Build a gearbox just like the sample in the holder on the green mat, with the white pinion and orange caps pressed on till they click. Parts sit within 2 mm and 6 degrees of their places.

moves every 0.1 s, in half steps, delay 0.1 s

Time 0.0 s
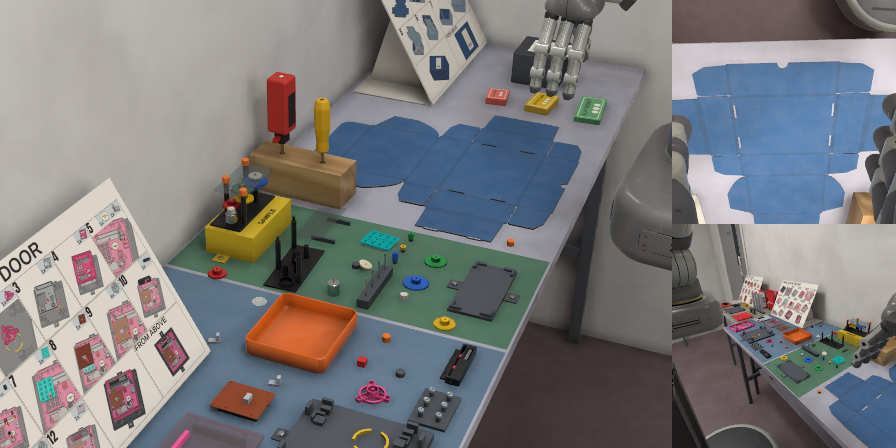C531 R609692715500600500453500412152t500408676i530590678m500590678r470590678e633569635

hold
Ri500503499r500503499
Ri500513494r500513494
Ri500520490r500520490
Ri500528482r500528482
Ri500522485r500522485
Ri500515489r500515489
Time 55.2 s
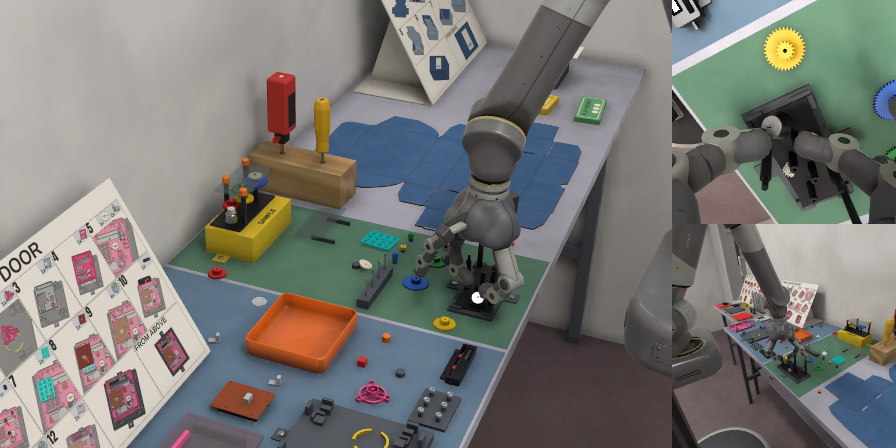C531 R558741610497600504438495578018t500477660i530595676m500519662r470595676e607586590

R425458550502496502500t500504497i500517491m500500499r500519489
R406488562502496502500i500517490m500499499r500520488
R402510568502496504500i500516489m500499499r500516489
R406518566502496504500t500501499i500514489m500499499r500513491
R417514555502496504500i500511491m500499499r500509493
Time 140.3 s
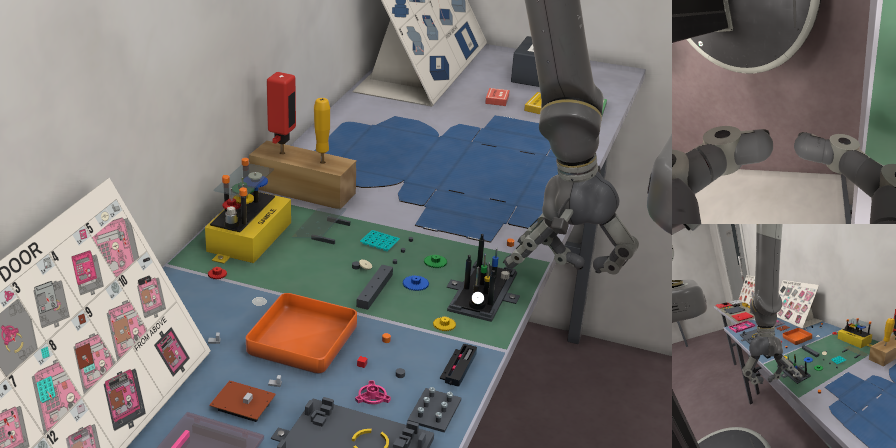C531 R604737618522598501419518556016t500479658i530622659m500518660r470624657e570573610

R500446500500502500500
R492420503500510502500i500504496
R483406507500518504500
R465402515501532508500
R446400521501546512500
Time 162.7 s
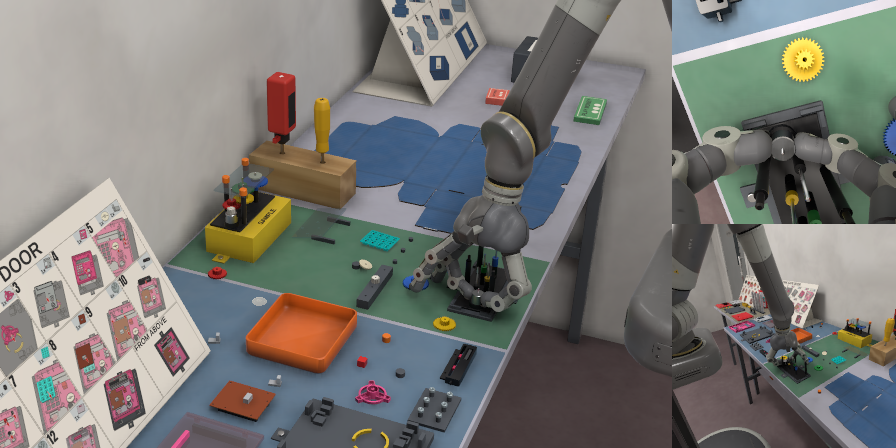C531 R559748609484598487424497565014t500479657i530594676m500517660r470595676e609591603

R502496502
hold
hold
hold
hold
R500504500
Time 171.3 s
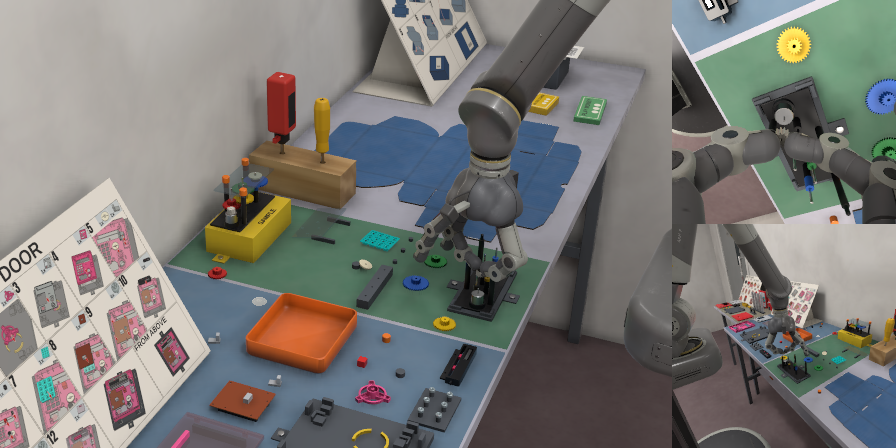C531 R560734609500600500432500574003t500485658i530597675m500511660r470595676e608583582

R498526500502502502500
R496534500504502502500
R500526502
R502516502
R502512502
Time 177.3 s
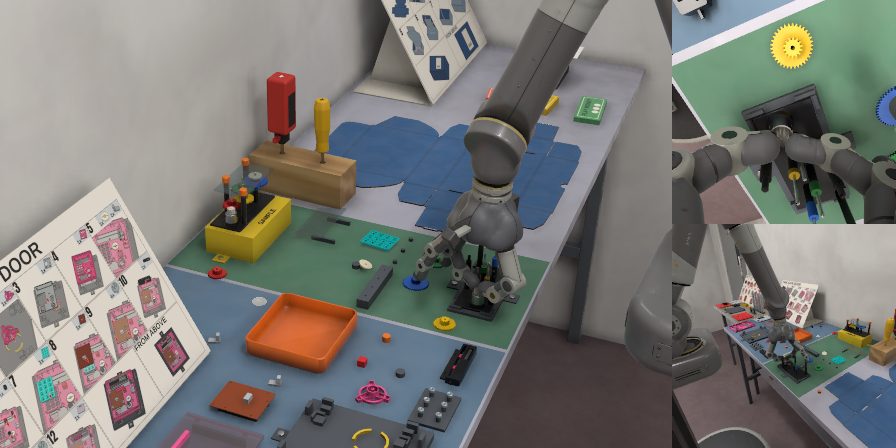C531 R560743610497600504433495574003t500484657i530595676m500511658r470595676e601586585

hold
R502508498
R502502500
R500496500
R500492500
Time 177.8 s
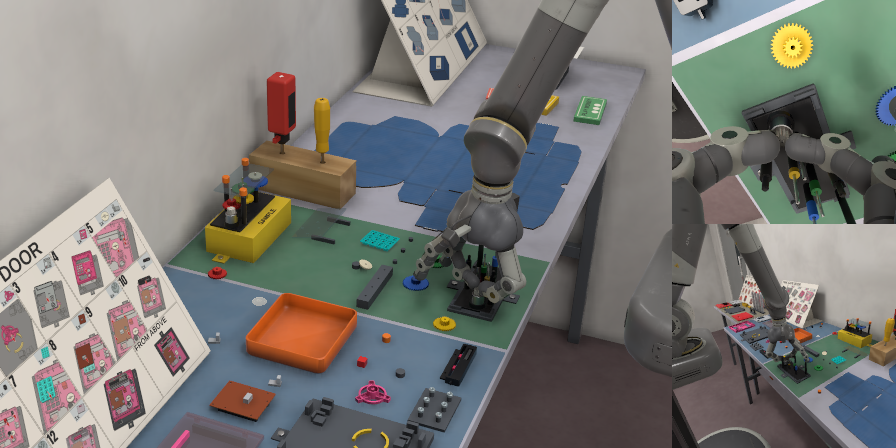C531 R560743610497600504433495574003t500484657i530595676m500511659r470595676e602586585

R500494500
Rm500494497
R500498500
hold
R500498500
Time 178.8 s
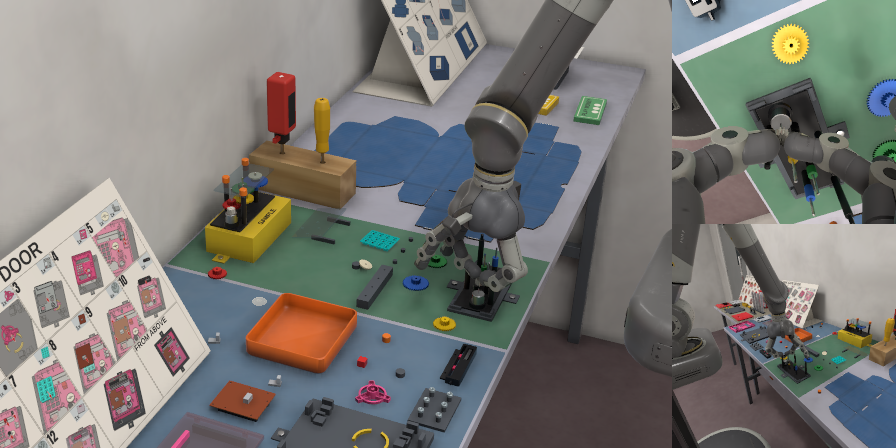C531 R560737610497600504433495574003t500484658i530595676m500510660r470595676e607583582

hold
hold
hold
hold
R498516500498500500500
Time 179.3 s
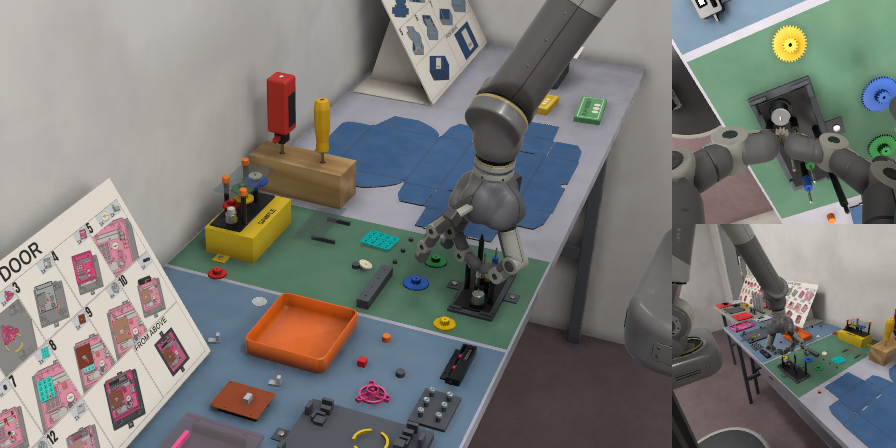C531 R560734610497600504433495574003t500484658i530595676m500510660r470595676e609582580

R496532500494500497500
R498530502
R502518502
R504510500500500500500
R504510500
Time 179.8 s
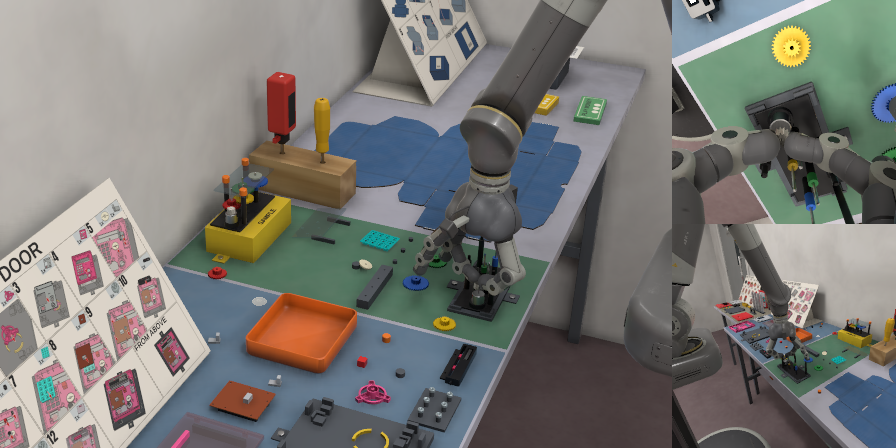C531 R560741610498600501433498574003t500484658i530595676m500510660r470595676e603586585

hold
hold
R500500500
hold
hold
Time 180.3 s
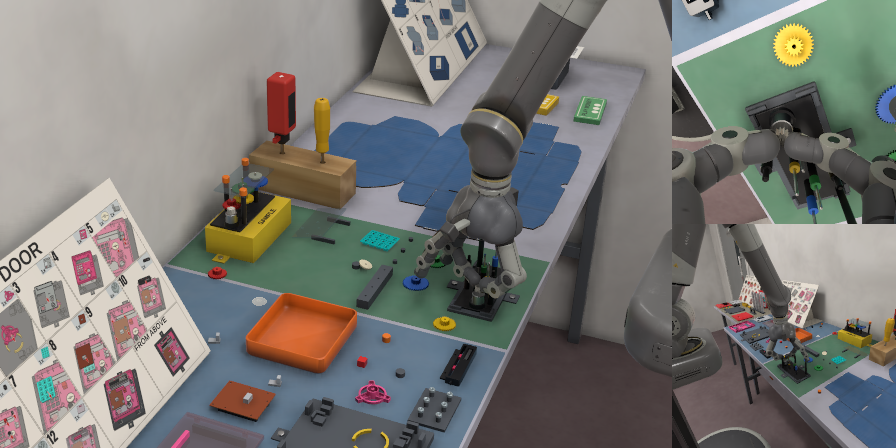C531 R560741610498600501433498574003t500484658i530595676m500510660r470595676e603586586

hold
R500504500
R500510500502500500500m500493496
R500512500
R500512498502500502500
R502514498
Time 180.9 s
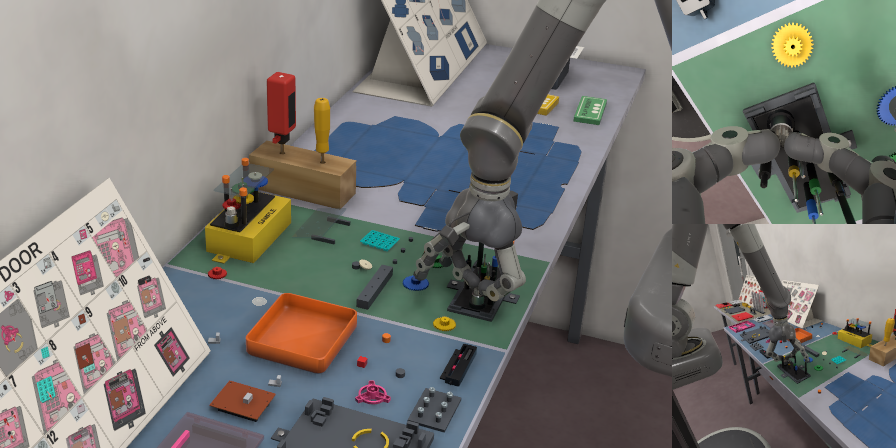C531 R560743610498600502433497574003t500484658i530595676m500511660r470595676e602586586

R502518498
R500522498502500500500
R502524498m500493499
hold
R502522498500500500500
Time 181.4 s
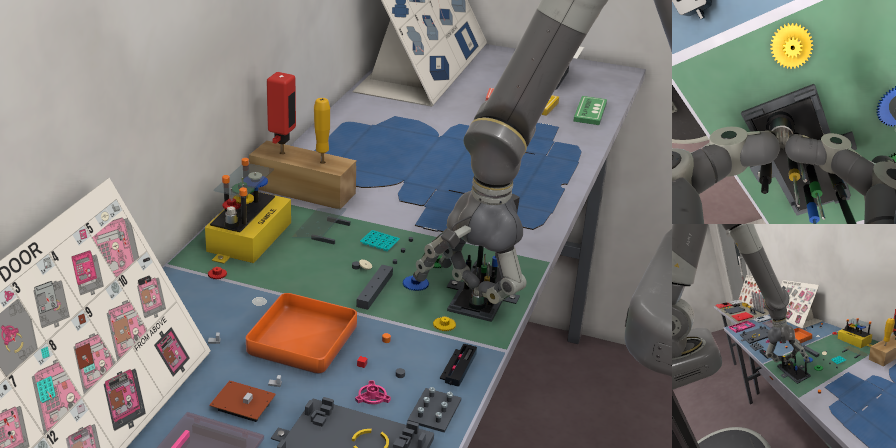C531 R560744610496600504433495574004t500484656i530595676m500512657r470595676e601587586

hold
R500514500
hold
hold
R500508500
R500502500
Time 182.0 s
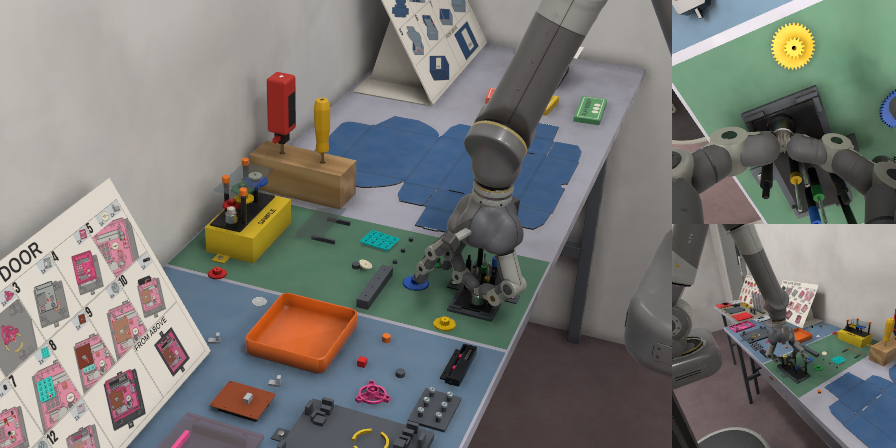C531 R560745610496600504433495574004t500485655i530595676m500512658r470595676e600587586

R500496500
R500492500
hold
hold
Ri500503498m500494497r500503499
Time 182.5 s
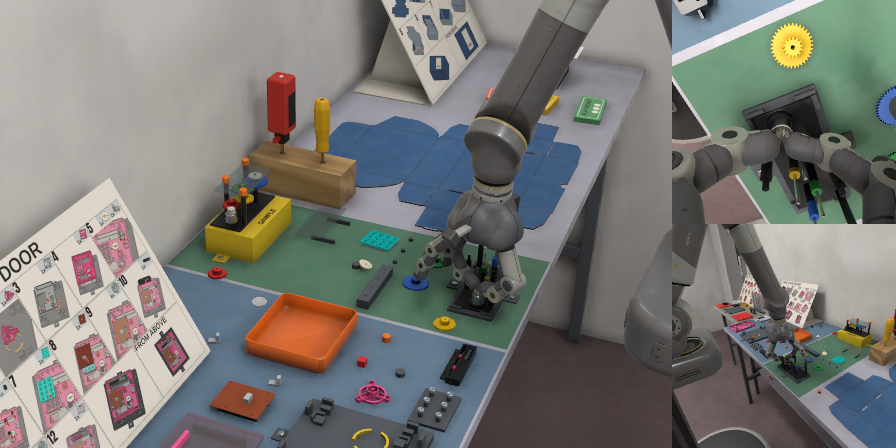C531 R560743610496600504433495574003t500484658i530595676m500511660r470595676e602586585

Ri500501499r500502499
hold
Ri500503498m500495497r500503499
R500498500i500505498r500504498
R500494500i500506497r500505498
R500492500
Ri500499500m500494497r500499500
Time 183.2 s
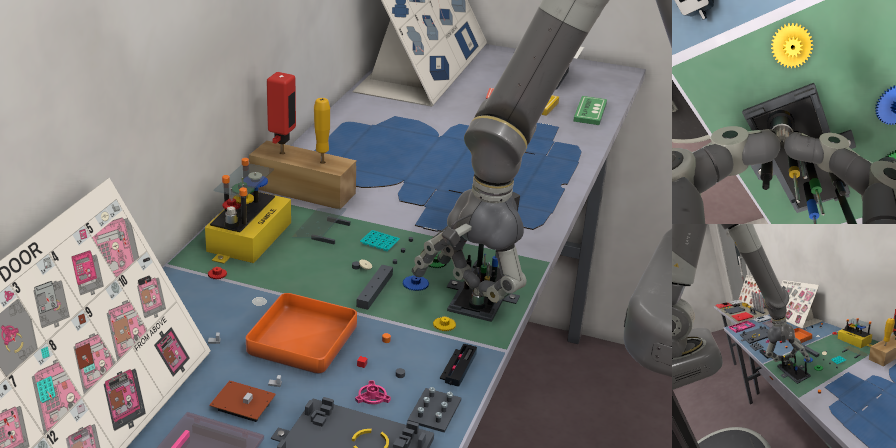C531 R560743610497600504433495574003t500484658i530601673m500511660r470600674e602586585

Ri500496502r500496502
R500500500
Ri500495502r500496502
R500492500
R500478500
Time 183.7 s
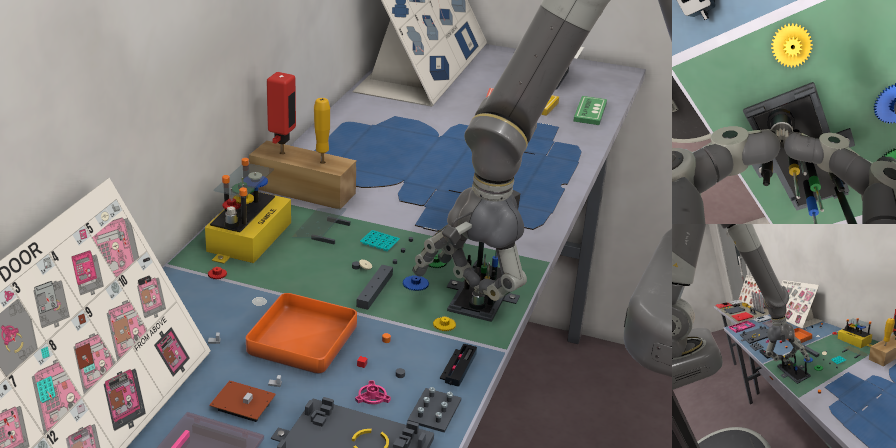C531 R560742610496600504433495574003t500484658i530598675m500511660r470598675e603586584

R500466500
R500460500
R500468500
R500486498
hold
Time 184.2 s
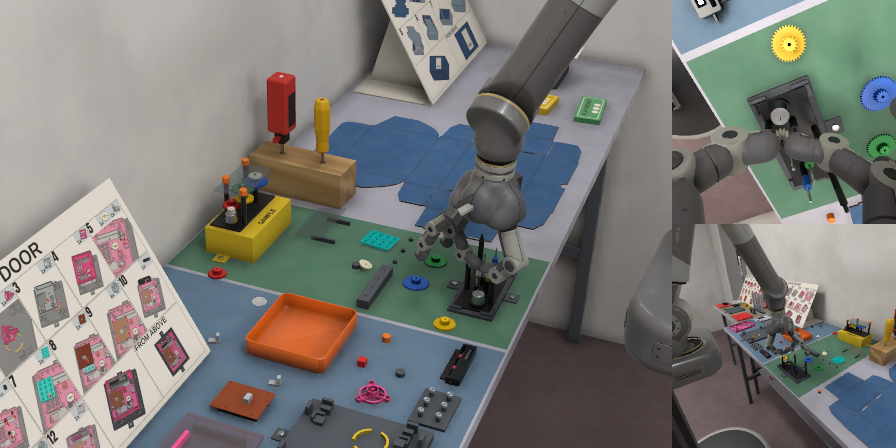C531 R560734610496600504433494574003t500484658i530595675m500511660r470596676e609582580

R500500500
hold
Rt500505497i500499501r500498501
hold
R498510500498500498500
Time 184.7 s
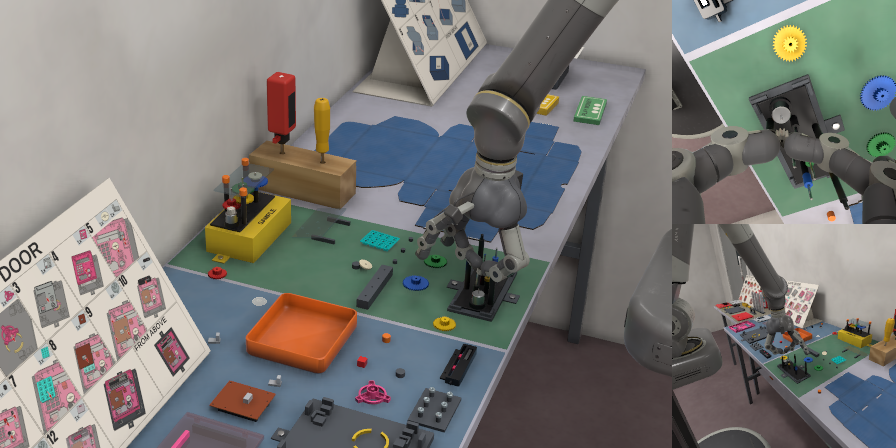C531 R560733610496600504433495574003t500484658i530595676m500511660r470595676e610582579

R496530500496500498500
R496538500496500498500e471518534
R500528500
R502516502
R502512502500500500500
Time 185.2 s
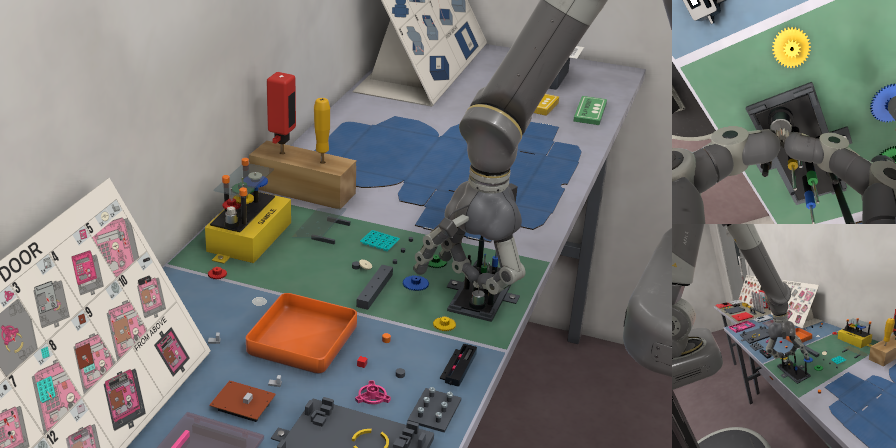C531 R559740610498600502433498574003t500485658i530594676m500511660r470594676e604585585

R502510502
hold
hold
hold
hold
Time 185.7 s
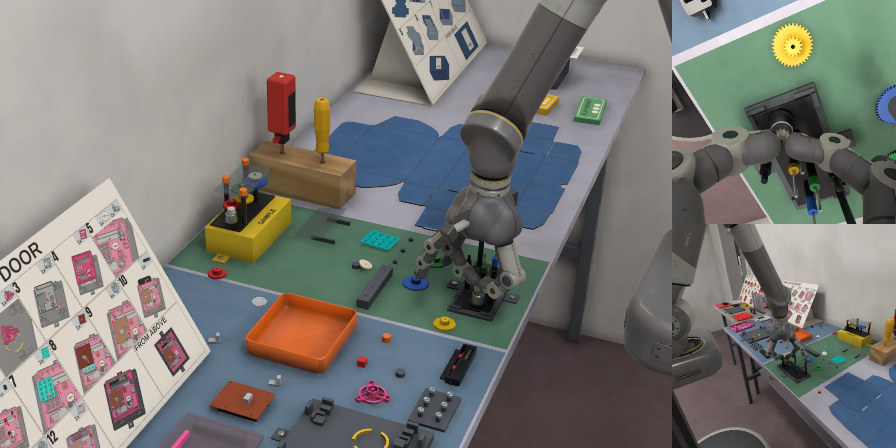C531 R560742610498600501433498574003t500485658i530594676m500511660r470594676e603586586

R500504500
R500508500502500502500
R500510500504500502500
R500508498504500502500
R500506500
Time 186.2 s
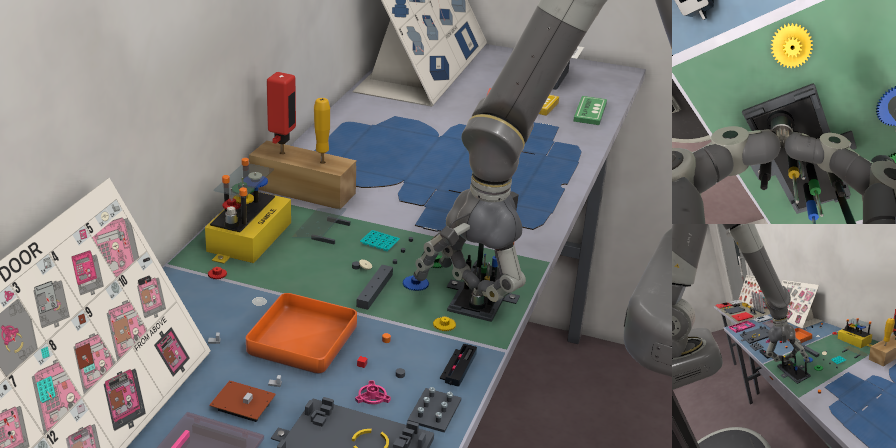C531 R560743610497600503433496574003t500485657i530594676m500511660r470594676e602586586

hold
hold
Rt500506497i500503499m500492497r500502499
Rt500509495i500506498m500486494r500505497
R500508500t500513492i500504498m500480489r500504498
R500514500i500500499r500501499
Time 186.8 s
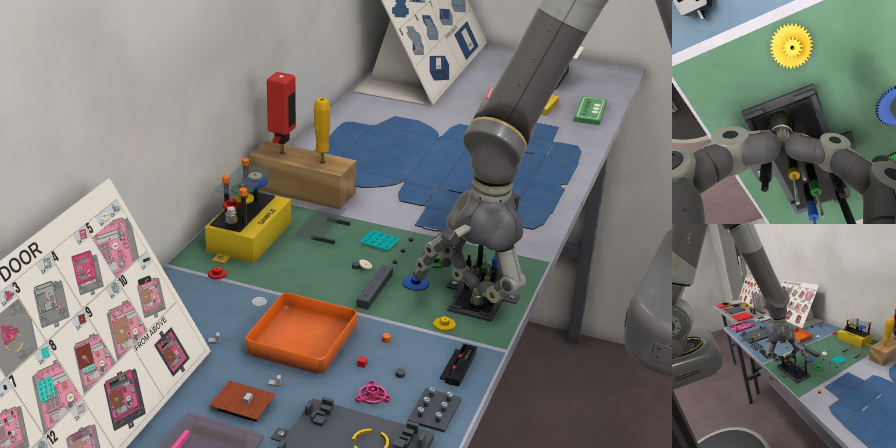C531 R560743610497600504433495574003t500485657i530597675m500511659r470596676e602586586

R500518500i500498501r500498501
R500520500t500513494i500497501m500479488
R500524500
R500526500
Rr500499501
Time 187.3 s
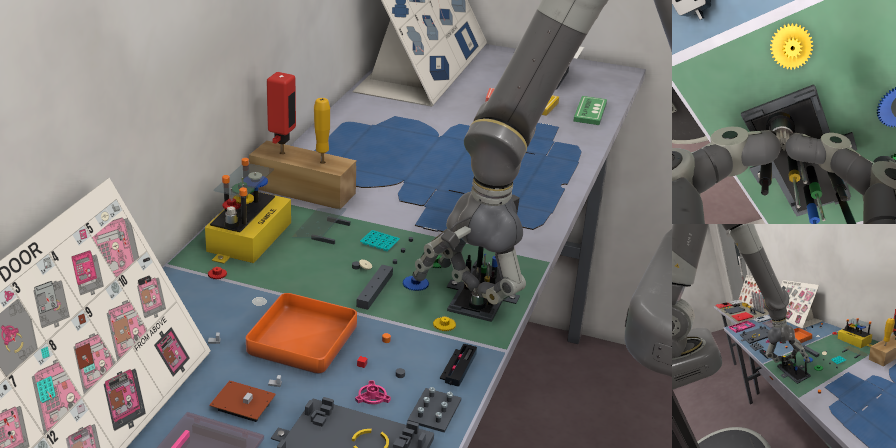C531 R559744610496600504433495574004t500485656i530596676m500512659r470596675e601587586

hold
hold
hold
R502512500
R502506500t500509497i500499501m500482492r500499500
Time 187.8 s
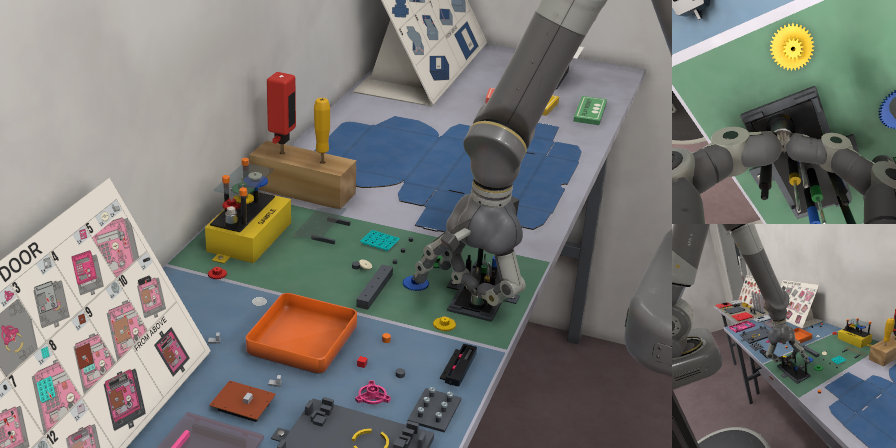C531 R559745610496600504433495574003t500485655i530595676m500512658r470595676e600587587

R500500500t500508498m500485494
R500494500t500506498m500487495
R502490500t500504499i500495502m500493498r500496502
R502488500t500504498i500497501m500494498r500498501
R500492500i500499500r500499500
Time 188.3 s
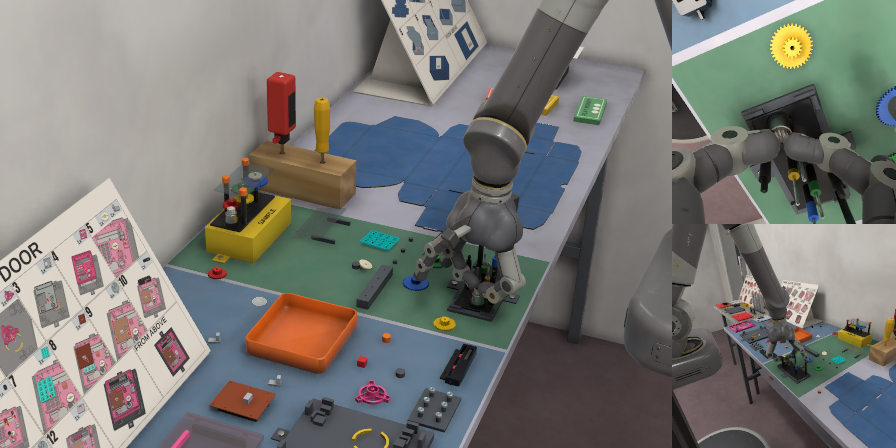C531 R560743610497600504433495574003t500484658i530594677m500510659r470594677e602586586

Ri500504498m500496498r500504498
Ri500507497r500507497
Ri500508496r500508497
Ri500507497r500507497
hold
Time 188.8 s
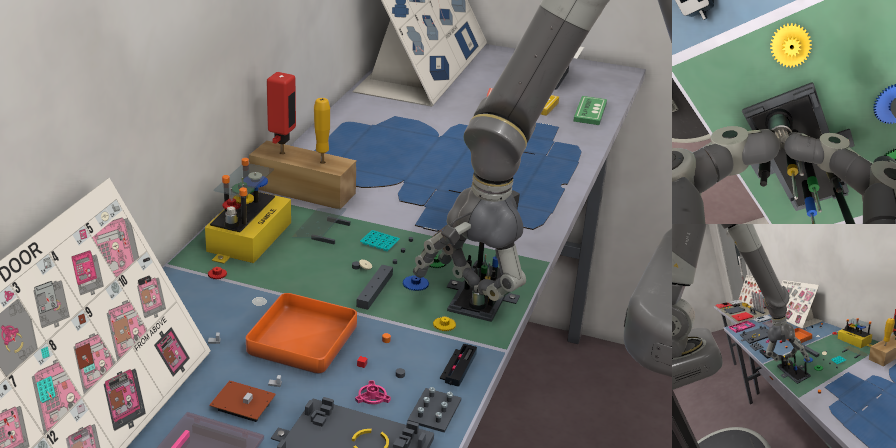C531 R560742610497600504433495574003t500484658i530598674m500511659r470599674e603586585

Ri500504498r500503498
R500502500
R500504500
R500506500
R500506500
